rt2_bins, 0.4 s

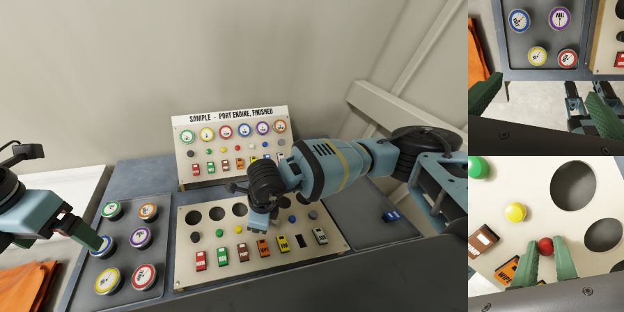R 331 -128 930, 0 0 -100, 91 -42 0, 20. L 286 250 1120, -1 0 -100, -24 -97 1, 110. Base. Head -11 44. Camera 116 -16 1431, 71 -14 -69, -20 -98 0

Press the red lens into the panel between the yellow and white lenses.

0 128 128 128 128 128 128 179 128 128 128 128 128 128 0 128 128 128 128 128
